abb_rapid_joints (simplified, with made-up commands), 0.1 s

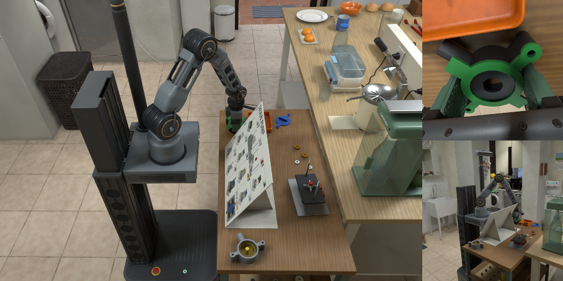R joints -41 34 120 0 25 39, 350 254 914, 0 1 -100, 3 -100 -1, 71. Torso joints 585. Base. Camera 301 -969 1964, -4 72 -69, 100 2 -4
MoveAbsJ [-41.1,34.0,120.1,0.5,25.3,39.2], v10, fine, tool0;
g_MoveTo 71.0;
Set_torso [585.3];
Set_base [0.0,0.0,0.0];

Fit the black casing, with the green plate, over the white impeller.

MoveAbsJ [-40.8,31.9,120.4,0.4,27.1,39.0], v100, fine, tool0;
g_MoveTo 61.3;
